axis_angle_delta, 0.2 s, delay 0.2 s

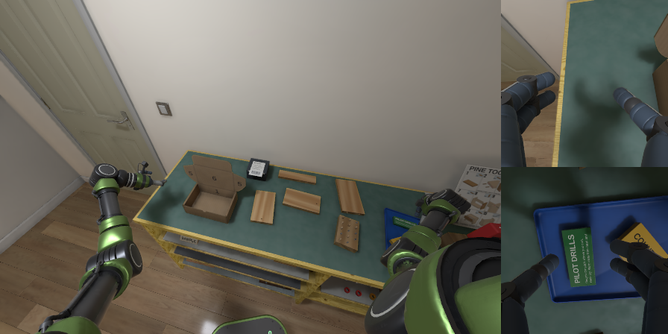R 404 -838 77, -10 -14 -98, -83 56 0, 57, tips 0 -38 145, 12 36 147, -12 37 146. L 764 359 170, 70 -17 -69, -43 -88 -22, 65, tips 0 42 145, 12 -41 146, -12 -41 147. Base. Camera 114 -13 840, 70 -10 -71, -15 -99 0

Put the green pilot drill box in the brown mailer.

right position: 2.2 1.2 -4.5; rotation: 0.04 0.03 1.00 0.9; gripper: 5.7; thumb: 0.0 0.0 0.0; index: 0.0 0.0 0.0; middle: 0.0 0.0 0.0
left position: 0.0 0.0 0.0; rotation: -0.93 0.35 0.11 0.1; gripper: 6.6; thumb: 0.0 0.0 0.0; index: 0.0 -0.1 0.0; middle: 0.0 0.0 0.0
base: 0.0 0.0 0.0
